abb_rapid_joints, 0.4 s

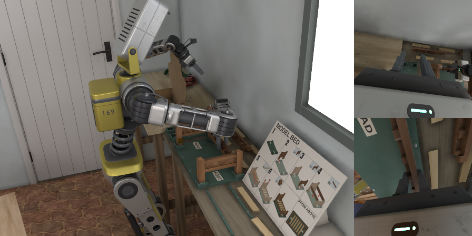R joints 73 16 -95 87 -106 80 -17, 429 -22 48, 0 0 -100, 100 0 0, 23. L joints 60 77 -39 130 -109 81 44, 440 299 316, 64 -6 -76, -9 -100 0, 38. Torso joints 445. Base. Camera -134 -1393 933, 22 87 -44, 96 -28 -6
T_ROB_R: MoveAbsJ [73.1,16.2,-94.8,87.2,-106.0,80.1,-16.8], vmax, fine, tool0;
T_ROB_R: g_MoveTo 23.5;
T_ROB_L: MoveAbsJ [60.1,77.3,-39.5,130.3,-109.2,81.3,43.9], vmax, fine, tool0;
T_ROB_L: g_MoveTo 37.7;
Set_torso [444.8];
Set_base [0.0,0.0,0.0];

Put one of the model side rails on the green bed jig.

T_ROB_R: MoveAbsJ [73.2,16.3,-94.8,87.4,-106.0,80.1,-16.8], vmax, fine, tool0;
T_ROB_R: g_MoveTo 1.4;
Set_base [-0.2,0.0,0.0];
